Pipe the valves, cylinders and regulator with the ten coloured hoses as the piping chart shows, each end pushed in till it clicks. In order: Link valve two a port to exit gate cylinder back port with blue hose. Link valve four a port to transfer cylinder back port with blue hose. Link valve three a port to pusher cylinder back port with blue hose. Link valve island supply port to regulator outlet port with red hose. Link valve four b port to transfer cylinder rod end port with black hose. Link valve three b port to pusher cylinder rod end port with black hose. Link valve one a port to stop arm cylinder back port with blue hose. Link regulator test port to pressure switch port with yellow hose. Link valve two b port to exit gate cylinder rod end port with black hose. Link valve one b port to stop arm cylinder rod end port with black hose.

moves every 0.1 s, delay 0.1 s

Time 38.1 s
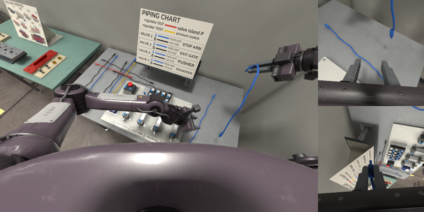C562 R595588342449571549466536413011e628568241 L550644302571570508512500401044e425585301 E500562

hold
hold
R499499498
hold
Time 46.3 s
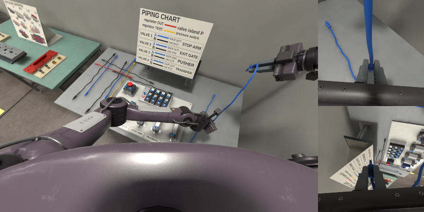C562 R594587341449571549465535413011e628568240 L579662310565571526537500407011e457595294 E500562

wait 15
R497500499 L497499500
R491508501499500500500e501495497 L488498503500501500500
R484518504498501501500e501495498 L476496507500502499500
R476527507498502501500 L463494511500502499500
R471534509498503501500 L453492514500503499500
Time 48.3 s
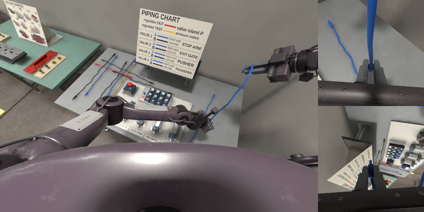C562 R590592343448571548464533413011e628567240 L574662311566571525536500407011e452595296 E500562

R470537510497503501500 L450491515500503499500
R470538510497503502500 L450492514500503499500
R471537510498503502500e499501515 L452492513500503499500
R472537509498503502500e494519517 L453492514500503500500
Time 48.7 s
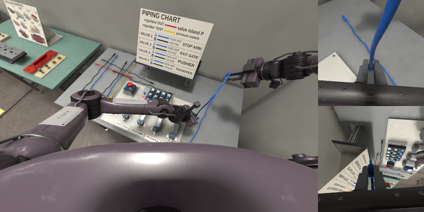C562 R579608347449572547460528413011e629565242 L554658317568570523532499405011e432590299 E500562

R471537510497503502500e488533520 L453492514500503500500
R469538510497503501500 L451492514500503499500
R468538511497503501500 L450493515501503499500
R468538510497503501500 L450493515501503499500
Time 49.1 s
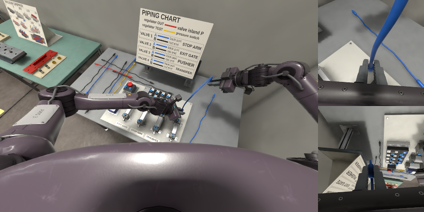C562 R566625352449573545456523413011e624576250 L533655324569569520528499404011e413583297 E500562

R466536509497503501500 L450492514500504499500
R465533508497503501500 L450492514
R462528506497504502500 L451492514500503500500
R458523504497504502500 L451492515500503500500
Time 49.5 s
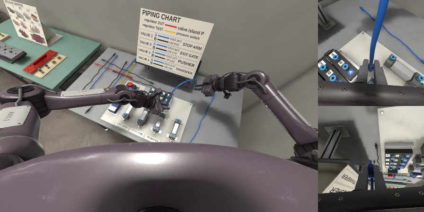C562 R552641357449574544452518414011e616590257 L511652330571568517524500403011e398575290 E500562

R453516500497504502500 L450492515500503499500
R451510498497504502500 L450493515500503499500
R450505496497503501500 L450493514500503500500
R450502495497503501500 L451492514500503500500
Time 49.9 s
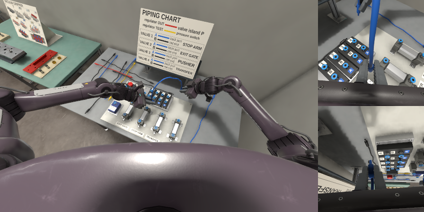C562 R532649358449575543446512417011e605599263 L490649337572568514519500402011e387568283 E500562

R449501495496503502500 L451492514500503499500
R450502495496503502500 L452493515500503499500
R451501495497503502500 L454501514500503500500
R454502495497503502500 L459510512500503500500
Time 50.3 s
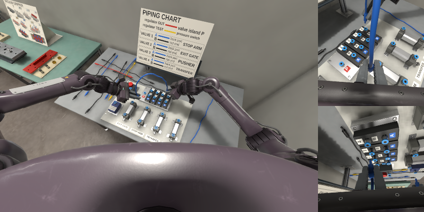C562 R510650356450576541442506419011e593606269 L468645344574567511515500401011e382563277 E500562

R462505496498503502500 L475520507
R471509496498502501500 L493526502
R485513497 L502525499
R496515498 L503519498
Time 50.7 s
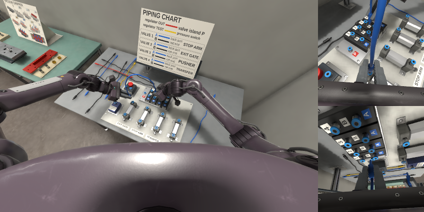C562 R493653354450577540439501421011e583610272 L457653347574566508512499401011e384564279 E500562

R501510498 L502511498
hold
R501499499
hold
